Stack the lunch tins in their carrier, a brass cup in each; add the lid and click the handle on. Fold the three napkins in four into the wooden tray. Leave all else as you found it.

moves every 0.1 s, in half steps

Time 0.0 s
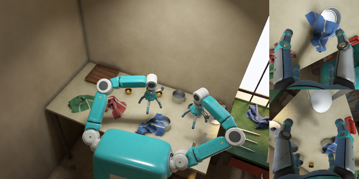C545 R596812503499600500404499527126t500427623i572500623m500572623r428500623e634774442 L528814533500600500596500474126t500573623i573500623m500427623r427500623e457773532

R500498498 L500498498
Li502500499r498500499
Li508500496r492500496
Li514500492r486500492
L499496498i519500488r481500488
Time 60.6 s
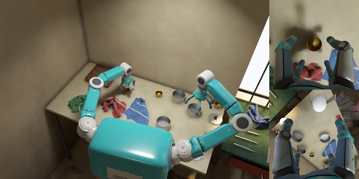C545 R596779503500600500404500527126t500427623i572500623m500572623r428500623e637753448 L488844606505599514590489542092t500553625i558500624m500448625r442500624e440782543

Lt500521499i539500489m500477499r462500489
Lm500483498r471500488
Lt500509498i511500493r485500491
Li508500494m500497499r490500492
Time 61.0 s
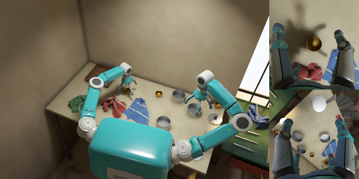C545 R596779503500600500404500527126t500427623i572500623m500572623r428500623e637753448 L488844606505599514590489542126t500571624i589500614m500427623r409500613e440782543

Li507500494
L499496498500498500500t500496500m500504500
L499498498500496500500t500487500m500512500
L499498498500494498500
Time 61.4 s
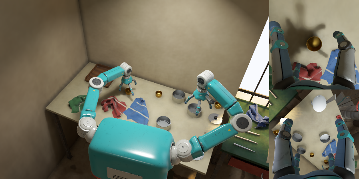C545 R596779503500600500404500527126t500427623i572500623m500572623r428500623e637753448 L488844606505599514589489544115t500564624i594500611m500435624r404500609e439782543

L499500498500490498500t500490499m500510499
L499500498500488498500t500494499m500510499
L499500496498486500500t500495500m500511500
L497500495498484500500t500495500m500512500
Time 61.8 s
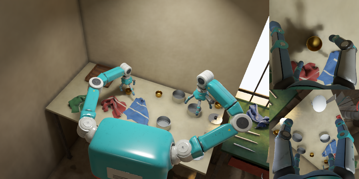C545 R596779503500600500404500527126t500427623i572500623m500572623r428500623e637753448 L488845605505599514584489552094t500555623i593500611m500448623r404500608e439782543

L499500496499484498500t500495500m500512500
L499502496500486498500t500493500m500512500
L499502494500486498500t500492500m500512500
L497500495499484498500t500492500m500512500
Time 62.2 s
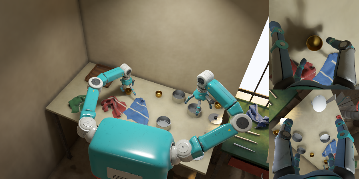C545 R596779503500600500404500527126t500427623i572500623m500572623r428500623e637753448 L487845605505599514578488562072t500547623i593500611m500461623r404500608e438783543

L497500495499484498500t500492500m500512500
L499502496499486498500t500490500m500512500
L499502496499486498500t500488500m500512500
L501500496499484498500t500488500m500508500
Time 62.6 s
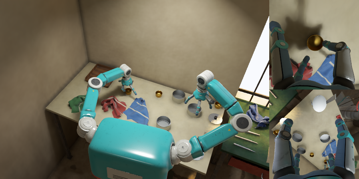C545 R596779503500600500404500527126t500427623i572500623m500572623r428500623e637753448 L487846604505599513570487571046t500534623i593500611m500475623r404500608e438783543

L499500496498484500500t500488500m500506500
L499500494500486500500t500488500m500504500
L499500494500486498500t500497499m500507498
L499500496499486498500t500487494i501500499m500523489r503500503
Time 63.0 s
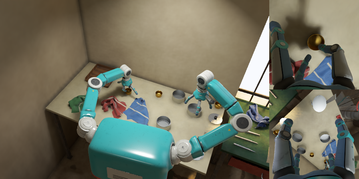C545 R596779503500600500404500527126t500427623i572500623m500572623r428500623e637753448 L487847603504599513561487578028t500523622i593500611m500482622r404500608e437783543

L497502495499484498500t500498500i503500497m500503499r500500501
L499502496499484498500t500490497i501500499m500512494r503500502
L499500496499486498500t500504503i503500497m500489505r499500499
L499500496499486498500t500502502i502500498m500490504r498500498
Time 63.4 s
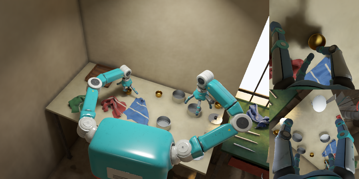C545 R596779503500600500404500527126t500427623i572500623m500572623r428500623e637753448 L487848603504599512551487585016t500518621i593500612m500489620r407500611e437783543

L497500495500484498500r497500497
L497502495500484500500i502500498r497500497
L499502496498486500500i504500496r497500497
L499500496499486498500r498500498
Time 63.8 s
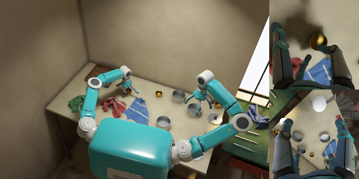C545 R596779503500600500404500527126t500427623i572500623m500572623r428500623e637753448 L487849602504599512541487590026t500520623i592500612m500481623r407500611e436783543

L499500496499486498500
L497500495500488498500
L499500496500492500500r498500498
L499498498500494500500r498500498
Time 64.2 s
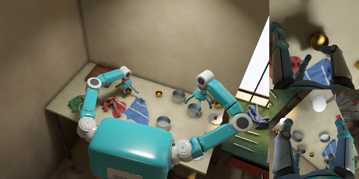C545 R596779503500600500404500527126t500427623i572500623m500572623r428500623e637753448 L486850601504599512534487593026t500520623i592500612m500480623r408500612e435783543

Lr498500498
Lr498500498
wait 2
L500502500
L500506500
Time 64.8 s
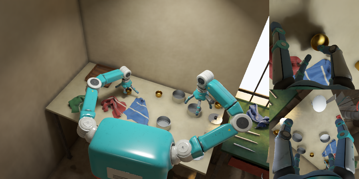C545 R596779503500600500404500527126t500427623i572500623m500572623r428500623e637753448 L486850602504599512533487594026t500520623i592500612m500480623r410500614e436784543

L500514500
L500518500
L500522500498500500500
L500520500
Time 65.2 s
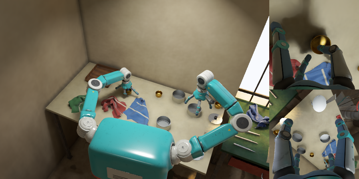C545 R596779503500600500404500527126t500427623i572500623m500572623r428500623e637753448 L486854602504599512533488594026t500520623i592500612m500480623r410500614e437786543

L500514500
L500506500
L500502498
hold
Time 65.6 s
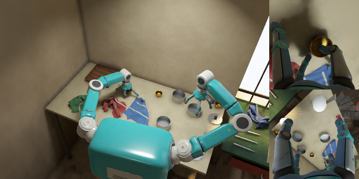C545 R596779503500600500404500527126t500427623i572500623m500572623r428500623e637753448 L487857602504599511533488594026t500520623i592500612m500480623r410500614e438788543

hold
hold
Lt500495500m500505500r494500495
hold
Lt500495500m500505500
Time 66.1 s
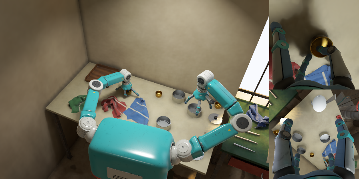C545 R596779503500600500404500527126t500427623i572500623m500572623r428500623e637753448 L487857602504599511533488594018t500516623i592500612m500484623r406500611e438788543

Lt500495500m500505500r497500497
Lt500495500m500505500
Lt500495500m500505500
Lt500495500m500506500
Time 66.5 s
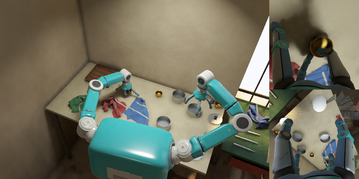C545 R596779503500600500404500527126t500427623i572500623m500572623r428500623e637753448 L487857602504599511533488594007t500510623i592500612m500489623r407500611e438788543

Lt500495500m500506500
Lt500495500m500506500
Lm500505499
Lt500494496i503500497m500510494r498500498
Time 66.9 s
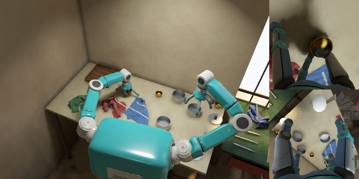C545 R596779503500600500404500527126t500427623i572500623m500572623r428500623e637753448 L487857602504599511533488594000t500506624i592500612m500493624r407500611e438788543

Lt500488491i501500500m500519486r501500500
Lt500484488i498500502m500524481r503500503
Li496500503m500522483r504500503
Li495500504m500522484r504500503
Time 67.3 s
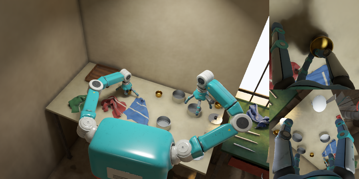C545 R596779503500600500404500527126t500427623i572500623m500572623r428500623e637753448 L486857602504599511533488594000t500505622i590500614m500495622r411500615e438788543

Li495500504r504500503
Li496500503r504500503
hold
hold
hold
